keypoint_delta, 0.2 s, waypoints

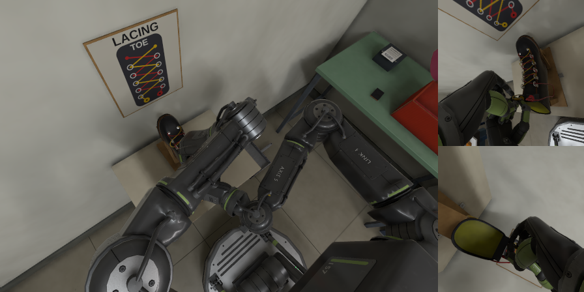R 2 584 207, -21 34 92, -97 7 -24, 0, tips 18 38 107, 20 51 108, 7 44 65, -10 42 59, -22 41 53. L 2 552 205, 2 94 -33, 90 -16 -41, 5, tips 15 -32 125, 15 -61 125, 6 -44 74, -10 -40 66, -21 -39 59. Base. Camera 800, 10 90 42, 99 -11 0

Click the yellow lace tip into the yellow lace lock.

R500501500504499500496500498t501504498i501495497m500500501r500500500l501500501 L502502500496501502504500498t500501499i500500500m500500500r500500500l500500500 B500500500
